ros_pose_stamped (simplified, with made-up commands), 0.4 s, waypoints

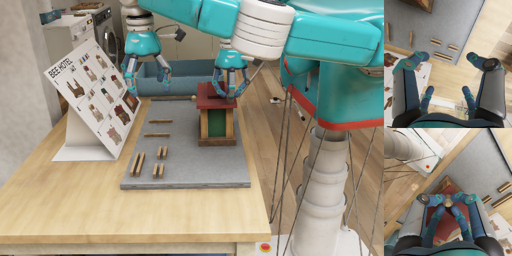R 346 77 166, 2 4 -100, 99 -11 1, 20, tips 0 -16 122, 16 0 122, 0 18 122, -17 0 122. L 563 181 245, -1 0 -100, -84 55 0, 92, tips 0 52 123, 53 0 123, 0 -52 123, -53 0 123. Base. Camera 514 966 515, -6 -89 -45, -100 9 -4
right_pose: {position: {x: 0.3458, y: 0.0768, z: 0.1660}, orientation: {x: -0.745, y: -0.667, z: -0.019, w: 0.007}}
right_gripper: {position: 0.0198}
right_thumb: {thumb_x: 0.0000, thumb_y: -0.0156, thumb_z: 0.1221}
right_index: {index_x: 0.0161, index_y: 0.0000, index_z: 0.1221}
right_middle: {middle_x: 0.0000, middle_y: 0.0175, middle_z: 0.1220}
right_ring: {ring_x: -0.0169, ring_y: 0.0000, ring_z: 0.1219}
left_pose: {position: {x: 0.5634, y: 0.1805, z: 0.2445}, orientation: {x: 0.477, y: -0.879, z: 0.000, w: 0.004}}
left_gripper: {position: 0.0915}
left_thumb: {thumb_x: 0.0000, thumb_y: 0.0525, thumb_z: 0.1227}
left_index: {index_x: 0.0527, index_y: 0.0000, index_z: 0.1231}
left_middle: {middle_x: 0.0000, middle_y: -0.0525, middle_z: 0.1234}
left_ring: {ring_x: -0.0526, ring_y: 0.0000, ring_z: 0.1233}
base: {forward: 0.0000, left: 0.0000, turn_left: 0.000}

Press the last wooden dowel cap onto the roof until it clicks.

right_pose: {position: {x: 0.3562, y: 0.0284, z: 0.2086}, orientation: {x: -0.745, y: -0.667, z: -0.019, w: 0.007}}
right_gripper: {position: 0.0306}
right_thumb: {thumb_x: 0.0000, thumb_y: -0.0216, thumb_z: 0.1225}
right_index: {index_x: 0.0209, index_y: 0.0000, index_z: 0.1226}
right_middle: {middle_x: 0.0000, middle_y: 0.0224, middle_z: 0.1225}
right_ring: {ring_x: -0.0215, ring_y: 0.0000, ring_z: 0.1223}
left_pose: {position: {x: 0.5632, y: 0.1803, z: 0.2446}, orientation: {x: 0.477, y: -0.879, z: 0.000, w: 0.004}}
left_gripper: {position: 0.0918}
left_thumb: {thumb_x: 0.0000, thumb_y: 0.0529, thumb_z: 0.1227}
left_index: {index_x: 0.0526, index_y: 0.0000, index_z: 0.1231}
left_middle: {middle_x: 0.0000, middle_y: -0.0536, middle_z: 0.1233}
left_ring: {ring_x: -0.0531, ring_y: 0.0000, ring_z: 0.1233}
